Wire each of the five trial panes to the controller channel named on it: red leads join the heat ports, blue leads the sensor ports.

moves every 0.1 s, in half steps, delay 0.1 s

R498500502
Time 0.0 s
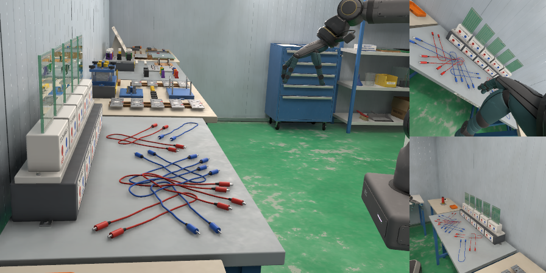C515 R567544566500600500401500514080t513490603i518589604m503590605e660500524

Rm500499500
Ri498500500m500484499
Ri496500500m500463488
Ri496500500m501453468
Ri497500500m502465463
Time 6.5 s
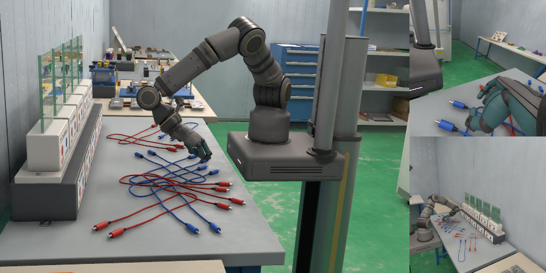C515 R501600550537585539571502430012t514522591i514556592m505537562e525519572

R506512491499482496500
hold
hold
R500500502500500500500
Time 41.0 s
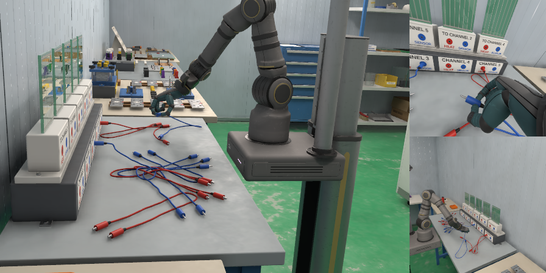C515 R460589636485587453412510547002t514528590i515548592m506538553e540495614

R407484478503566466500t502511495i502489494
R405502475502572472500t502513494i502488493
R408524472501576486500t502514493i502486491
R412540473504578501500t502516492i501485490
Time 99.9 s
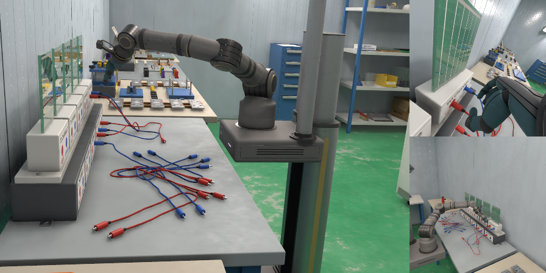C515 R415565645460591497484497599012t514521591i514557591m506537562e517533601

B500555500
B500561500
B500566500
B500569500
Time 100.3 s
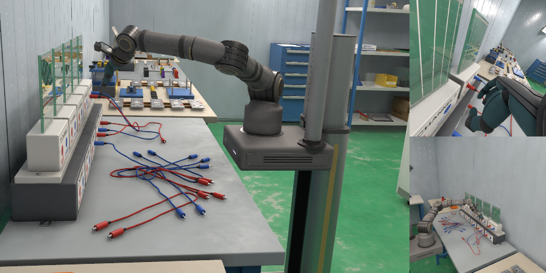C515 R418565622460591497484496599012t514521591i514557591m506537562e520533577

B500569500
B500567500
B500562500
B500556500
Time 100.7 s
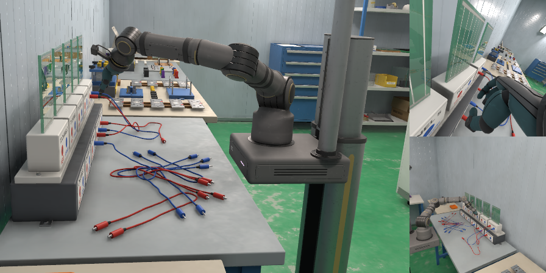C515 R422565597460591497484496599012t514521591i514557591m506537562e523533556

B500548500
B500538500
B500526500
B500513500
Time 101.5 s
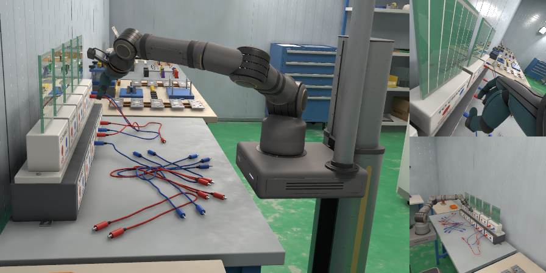C515 R425565574460591497485496599012t514521591i514557591m506537562e526533533

hold
hold
R500500502500498500500t500501500
R498500500498490500500t500503499i500498499
R497504497497480497500t501508497i501493497m500500499
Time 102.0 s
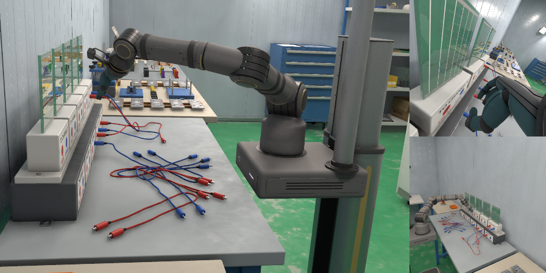C515 R425565574460591497484496599012t514522591i514557591m506537562e527532533

R500510492491460494500t500503499i500497499m499500500
R505520485488440491500t501507498i501493498m500500498
R517528477485424486500t500497501i499503502m500500501
R529534470483418482500
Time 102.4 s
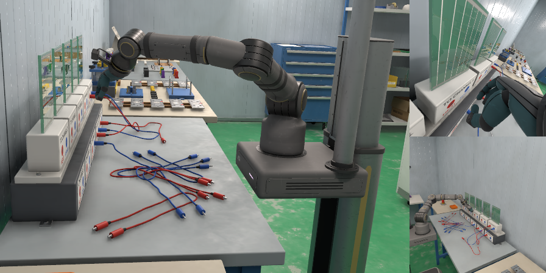C515 R425566572464592487466501594004t515527589i515552590m505536561e529527535

R540538466484414478500t500495502
R549542464488412479500
R558542461492412482500e515430591
R568542460493412486500e517444583
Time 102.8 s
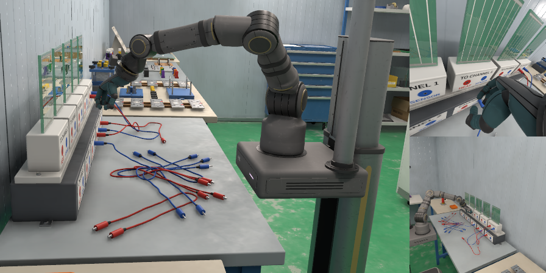C515 R431573566485593466428514568009t515524590i514555591m505536562e533511547

R576542459494412490500
R585544459495412493500
R592544461494412499500
R598544462493414503500
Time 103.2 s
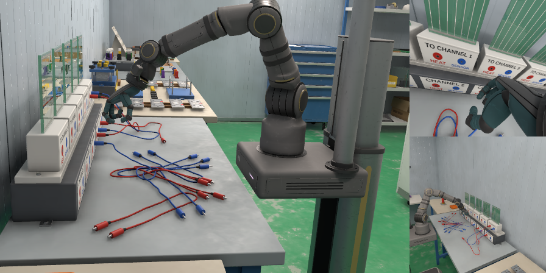C515 R444580559510592462406521526009t515524591i514555591m505537562e536502560

R602544463490416506500
R606544466488418508500
R609544469484420509500
R611544471480422508500
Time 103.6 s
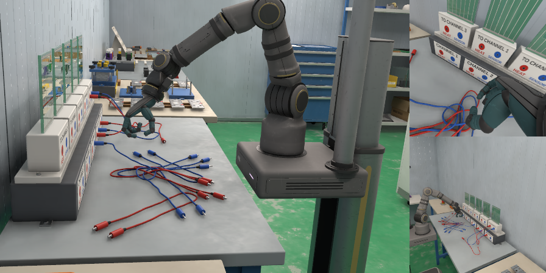C515 R461588553525591466404519479009t515523591i514555591m505537562e539498570

R615544472476422505500
R614544474474424505500
R611542477473426502500e465516482
R605540480474430498500
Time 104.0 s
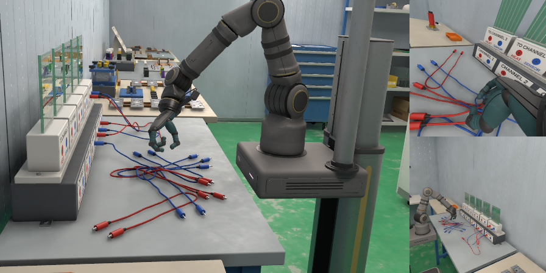C515 R480595548535588469422510439009t515523591i514555591m505537562e538498573

R585534484480440498500
R566528488486450497500
R542520493493466496500
R525512497497480497500
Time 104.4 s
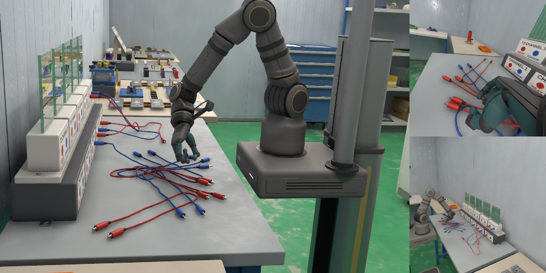C515 R495600545545585473448501415009t515523591i514555591m505537562e533501569

R510506500498490498500
hold
hold
hold
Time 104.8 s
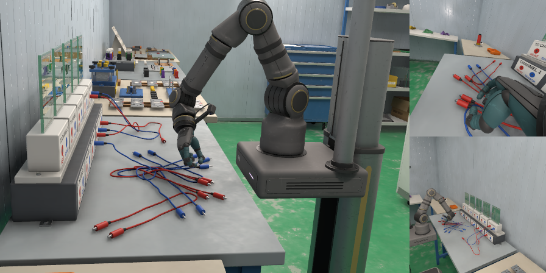C515 R499602544549584476456500410009t515523591i514555591m505537562e530502568

hold
hold
R498498502
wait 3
R509510496
R521520490
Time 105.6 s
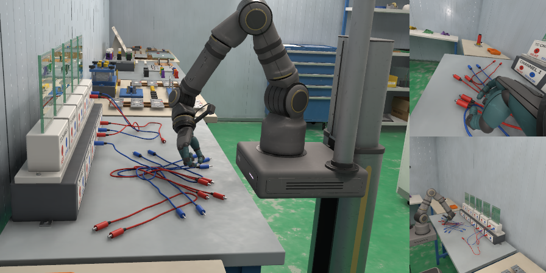C515 R499602544549584476456500410009t515523591i514555591m505537562e530503568

R530538486
R530548486
R521548490
R511536494t500502500i500498500
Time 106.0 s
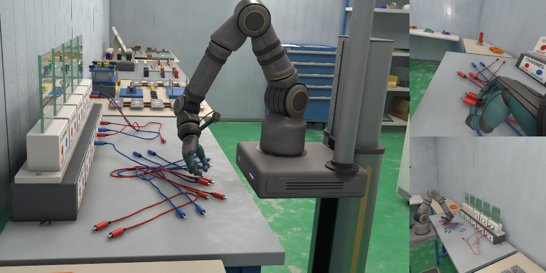C515 R503608542549584476456500410009t515523591i514555591m505537562e529504567

R503522495t500503499i500498499
R499514496t500505498i500498500m500500498
Ri500499501m500500497
Rt500504498i500499501
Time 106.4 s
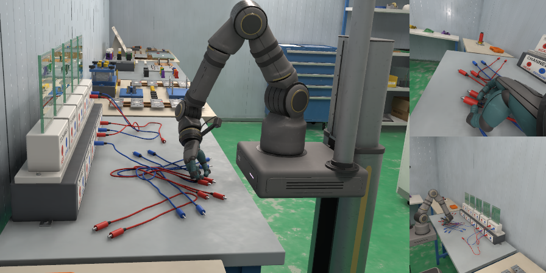C515 R503610541548584475456499410004t515527590i516551588m505537561e526505565

Rt500503499i499499502m500500497
Rt500503499i499499502m500500497
Rt500500501i499501503
R502510500t500501500i499502503
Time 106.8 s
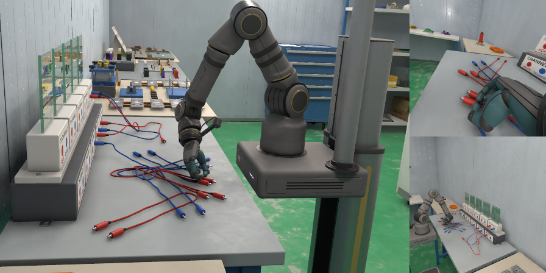C515 R503610541548584475456499410000t515530588i516547587m505537557e526506565

Rt500501500i499501503
Rt500503500i499500503
hold
Ri500500502
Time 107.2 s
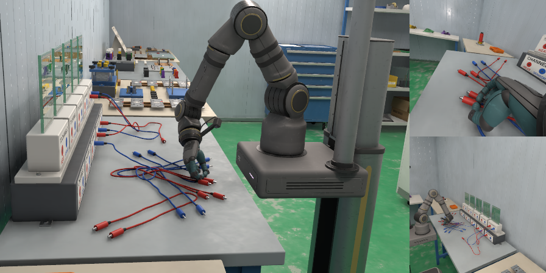C515 R503610541548584475456499410000t515532589i516546588m505536557e527506565

hold
Rm500500501
Rt500501500i499500502
Rt501500500i499501502
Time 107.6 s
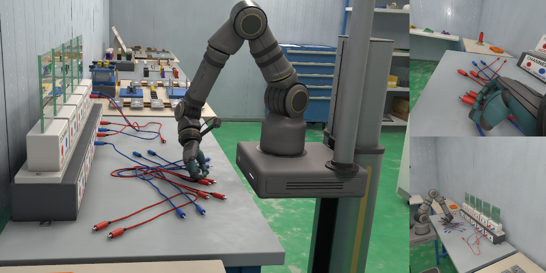C515 R503610541548584475456499410000t515533589i517546588m505536557e526506565

Rt500496501i499505503m500500502
Rt499491502i498510504m500501503
Rt499490501i498511503m500501503
Ri498511504m500500503
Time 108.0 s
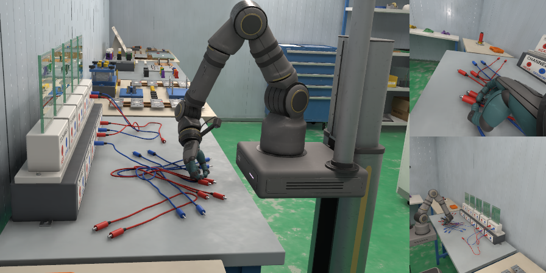C515 R503610541548584475456499410002t515528590i516548588m505537560e527506565

Rt500496500i498511504
Ri497510504
Ri497510505
R498506500i497509505
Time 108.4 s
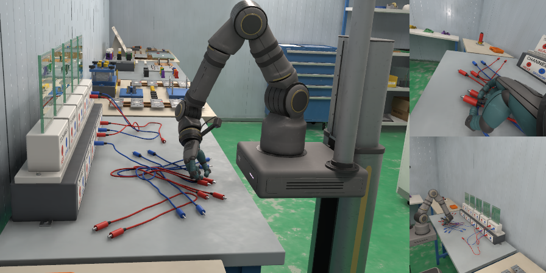C515 R503610541548584475456498410011t514522590i515555589m505537562e527505565

R491494504i497508505
R484482507i497508505
R477472509i497507504
R475464511i498503502
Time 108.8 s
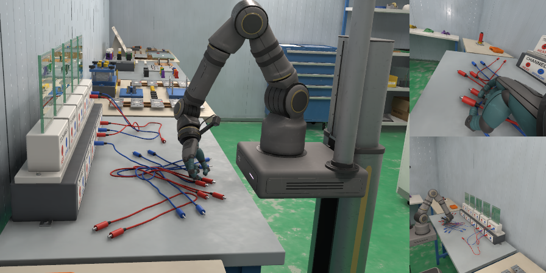C515 R502609542549584476456499410014t514522590i513562594m505537562e527505566

R475460513i501495498
R479466510i501493497
R486478507
hold
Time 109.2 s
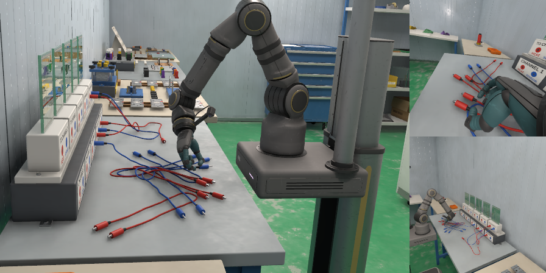C515 R498603543549584476456500410013t515522590i514558592m505537562e530503568

hold
hold
R488494487500506500500i500498500
R477490475500514500500t499498500i500499500
R475492466500516500500t500502499i501496498m500500499
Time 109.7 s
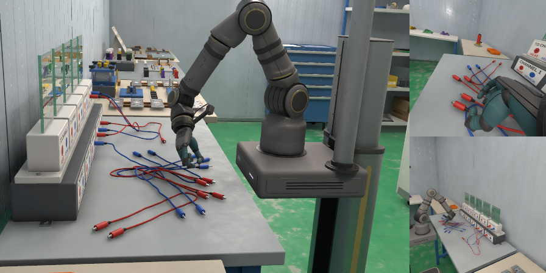C515 R497602543549584476456500410012t515522590i514557592m505537562e530503568

R482500469500516500500t500501500i500499500m500500501
R492504480t500503499i500496499m500500499
Rt500501501i500501501m500500501
R498502498
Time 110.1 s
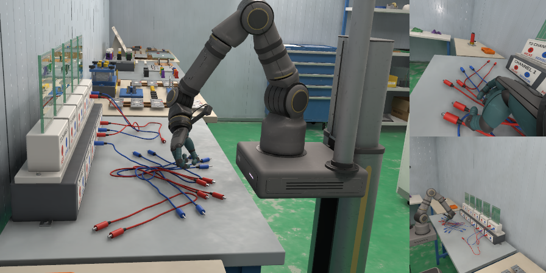C515 R494601538547584472448500414009t514523590i515554591m505536562e531502567

hold
hold
hold
R511508494
R521520488500502500500
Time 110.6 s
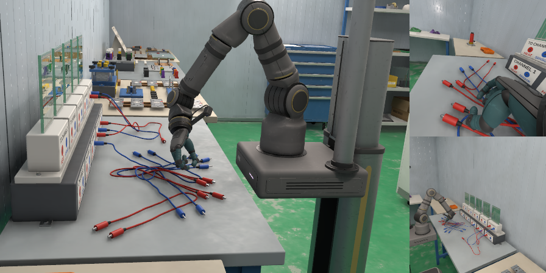C515 R494602538547584472448500415009t514523591i515555592m505536563e531502567

R531538482
R531550482498504500500e483518476
R523548489
R511538494t500502500i500498500
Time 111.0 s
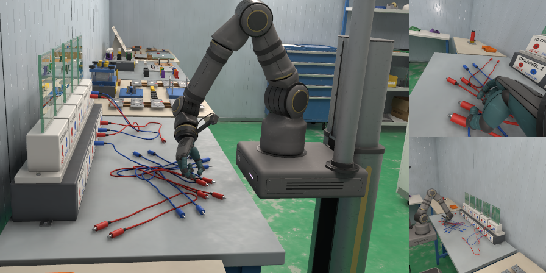C515 R499609535546584471447500415009t514523591i515555592m505536563e529505564

R504522501t500503499i500497499m500500499
R503512503t501506498i501494498m500500498
Rt500506498i501494498m500500497
Rt499507498i501493497m500500497
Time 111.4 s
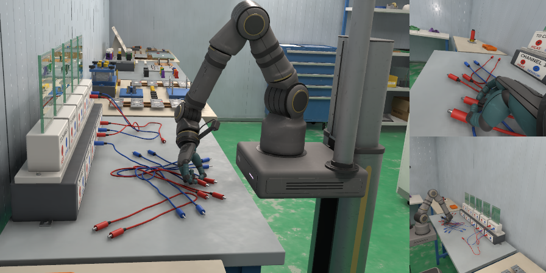C515 R499611535546584471446500416002t517529589i515551590m505537561e528506563

Rt499507498i501493497m500500497
Rm500500497
Rt499508497i501492496
Ri501491496m500500497
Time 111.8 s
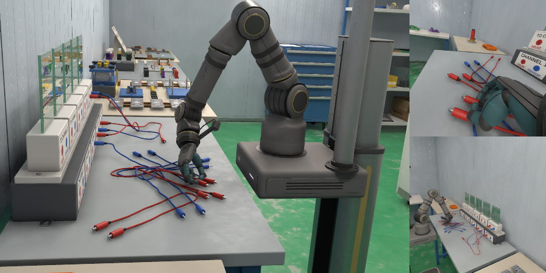C515 R499611535546584471446500416001t517530589i515551591m506537557e528506563

Ri502491496
Rm500500498
hold
Rm500501498
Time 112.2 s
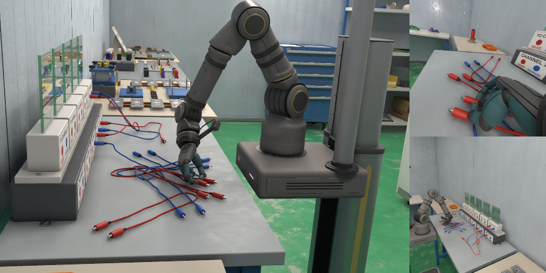C515 R499611535546584471446500416001t517530589i516551591m506537555e528506563

hold
R502502500500504502500t500513493i502487492
R502494502502508500500t500514492i502485491
R495478505506520501500t501515492
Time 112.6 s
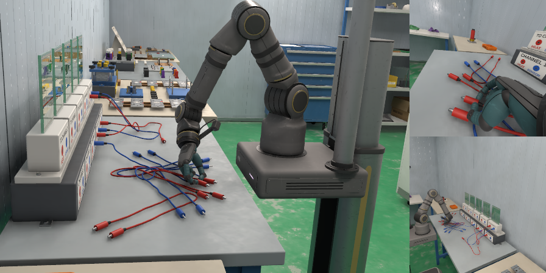C515 R500611535546584471445501416001t516530590i515550591m506538553e528505564

R485456511513534499500
R473436521523548497500t500512494i502488494
R461426528532558493500t500507496i501492496m500501499
R450426534537566488500
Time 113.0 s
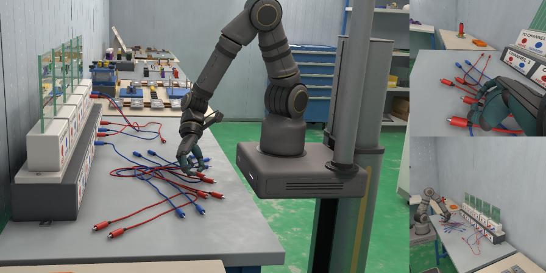C515 R496603537540587470428510431001t516530590i518550592m506538553e541498571

R438428540540572484500t501509495i499490494
R429434544536576483500t501508496i500492496
R422440547533580481500t501510495i501491495m500499500
R420450550527582481500t501511494i502489494
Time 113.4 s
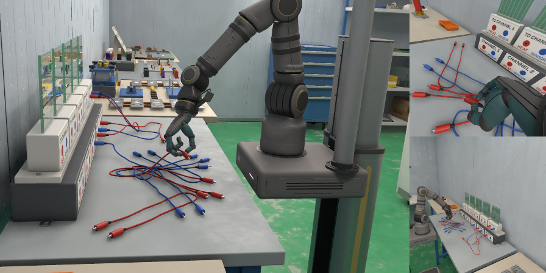C515 R488593543538589473411527464002t516529590i515550592m506539552e550495579

R417458554523584480500t502513493i503488493
R416470555514586485500t502515492i503486492
R414478557506588491500t502516490i503485490
R414490557500588500500
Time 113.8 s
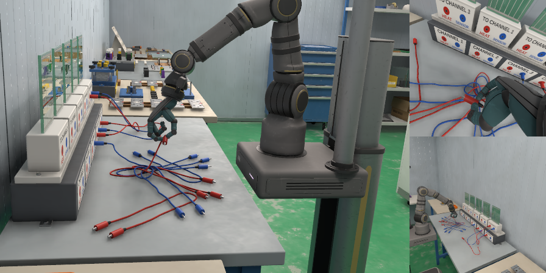C515 R474586551533588466408538510001t516530590i515550592m506538552e550495579

R414500557496588509500
R416510555494586519500
R419520552496584528500e475512456
R422530548499580534500e472520432
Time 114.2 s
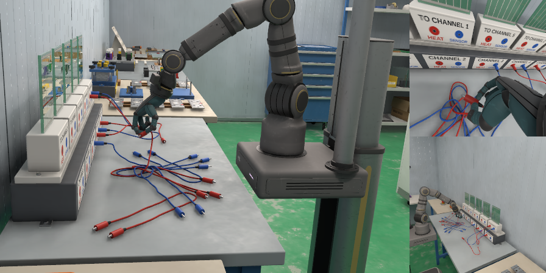C515 R458587561504588453424533556001t516530590i516550592m506538552e544496573

R425538543501578541500
R426544537507574544500
R427548533510572547500
R429548527515568544500
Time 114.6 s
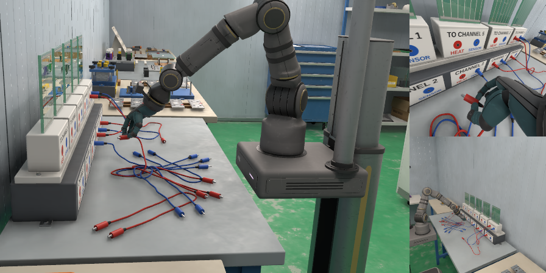C515 R446592567470586459446520582001t516530590i516550592m506538552e540500561

R432550522516562540500
R442544514516552530500
R453540508512540521500
R467530503508528512500
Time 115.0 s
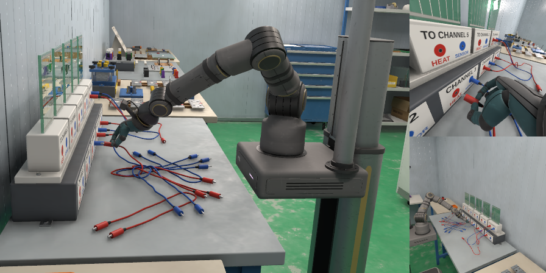C515 R435600571443580481474504596001t516530590i516550592m506538552e535522535

R479518502505518507500
R489510502
Rt502512493i501488493
Rt501507496i500492496
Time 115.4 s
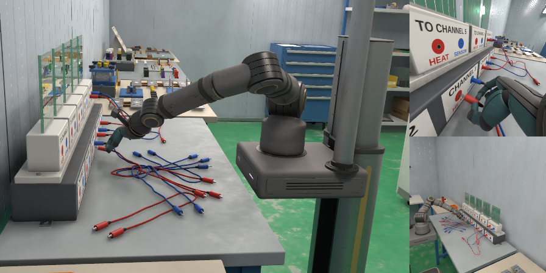C515 R431603571438578490484500599001t516530590i516550592m506538552e534536527

Ri501493496
hold
hold
R498502502503498488500
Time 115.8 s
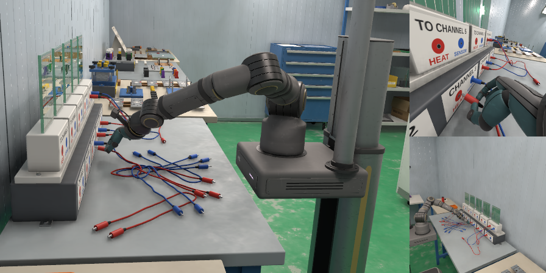C515 R431603572438578490484500599001t516530590i515550592m506538552e533536527

R496502501503494478500
R494502501503494478500
R492498500
R490498500
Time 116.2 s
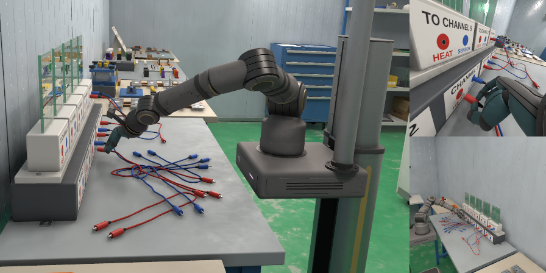C515 R431604571446583490482500598001t516530590i515550592m506538552e531534529

R488496499
R490496500
R492496500
hold
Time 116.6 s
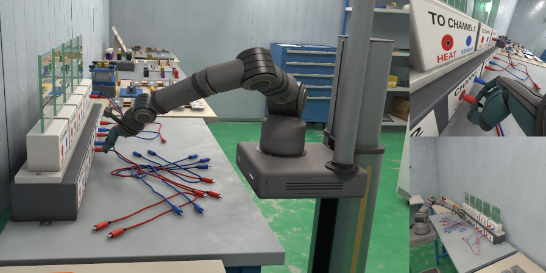C515 R429603571447584490481500598001t516530590i515550592m506538552e530533530

Rt501509496i501492496
Rt502510495i502490495
Rt502512493i502489493
Rt502514492i502487492
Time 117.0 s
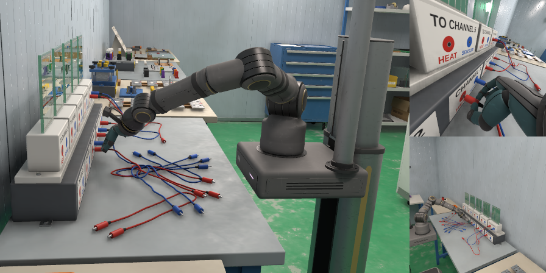C515 R429603571447584489481500598001t517530590i516550592m506538552e530533530

Rt502515491i503486491
Rt501511494i501490494
Rt501510495i501490495
Rt501507497i501494497
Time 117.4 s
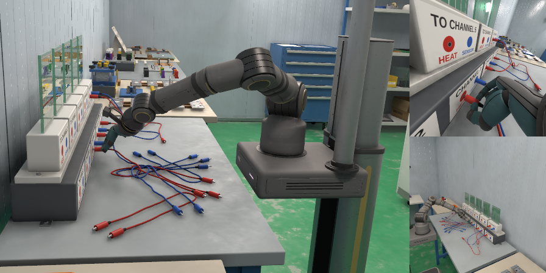C515 R429603571447584489481500598001t517530590i515550591m506538552e530534530

hold
Rt501507496
R496502501492500498500t501508495i502493496
R489502502473502494500
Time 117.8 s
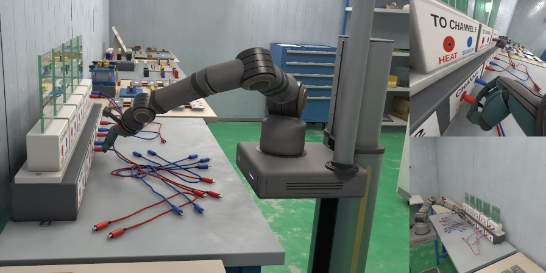C515 R429603571447584489481501598001t517530590i515550592m506538552e530534530

R485500501453504492500i501492496
R485498501439502491500t501510495i501490495
R487496501450500493500t501512494i502489494
R490496500488500499500t502514492i503487493
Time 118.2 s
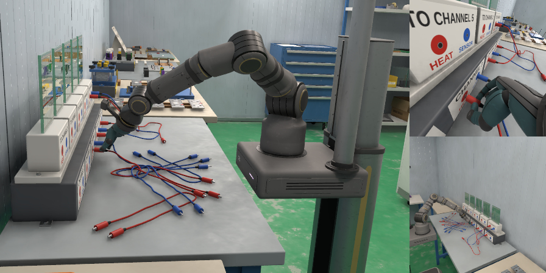C515 R428604571450581470484525595001t516530590i515550591m506538552e525525540

R490496498530500504500t503516491i503485491
R493498494558500508500t504518489i503484489
R493496494554498508500i504483489
R490496498514498503500
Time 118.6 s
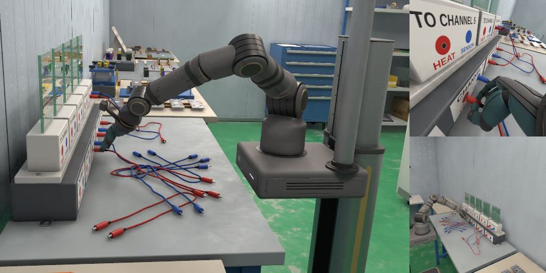C515 R427603571449584481483512598001t516530590i515550591m506538552e525526538

R490498500472500498500
R489500502442500494500
R489498502448500493500
R490496500486498499500
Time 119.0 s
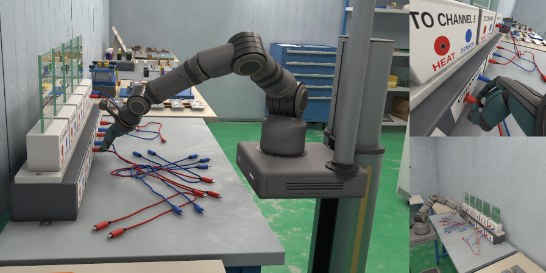C515 R427604571450581468484528595001t516530590i515550591m506538552e523522544

R490496498528498504500
R493498496558498508500
R491496494561500509500
R493496496545500508500
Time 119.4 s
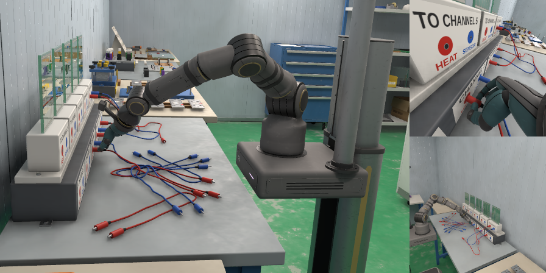C515 R426604571449584481483512598001t517530590i515550591m506538552e524527538

R495496497
R498498500
R502498500
hold
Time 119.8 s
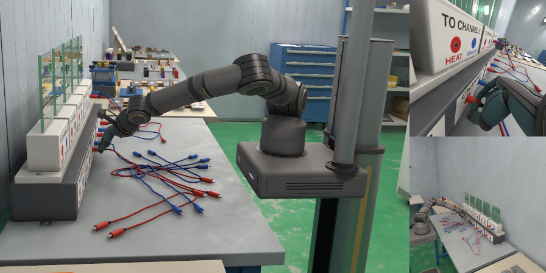C515 R426603571447584493483497598001t517530590i515550592m506538552e528537530

hold
Rt502516490i503486491
Rt502515491
Rt502517489i504485490
Rt502515491i503486491
R502498502t500507497i501494497
Rt500499500i500501500
R503498503
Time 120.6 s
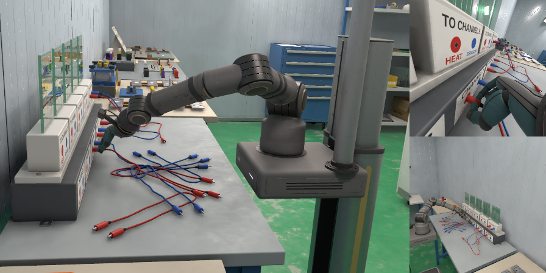C515 R426603571447584493483497598001t517530590i515550592m506538552e528537530

Rt500498500i500502500
R505492503500504500500t500497500i500502500
R510482502500508500500t500495500i500504499
R523462505500518502500t498494500i499505500m500499505
